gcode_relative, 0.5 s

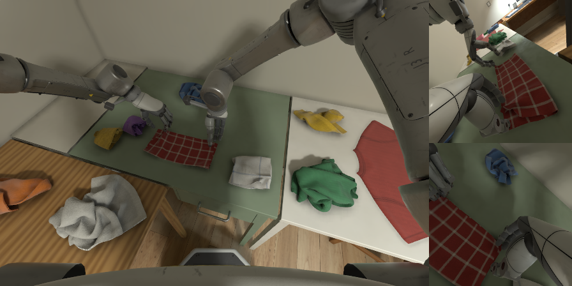R 557 13 838, -46 11 -88, 86 -19 -47, 36, tips 14 24 134, 25 77 136, 6 76 136, -11 77 131. L 632 227 828, 0 0 -100, 12 99 0, 36, tips 14 -24 134, 25 -76 135, 6 -77 136, -11 -77 131. Base. Head 0 53. Camera 131 2 1395, 59 0 -80, 0 -100 0

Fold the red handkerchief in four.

T1 G91 G1 X10.5 Y-36.2 Z48.3 A-1.6 B-5.8 C0.1 S36.1
T2 G91 G1 X-25.1 Y-29.0 Z35.9 A0.0 B-0.2 C-4.7 S35.8
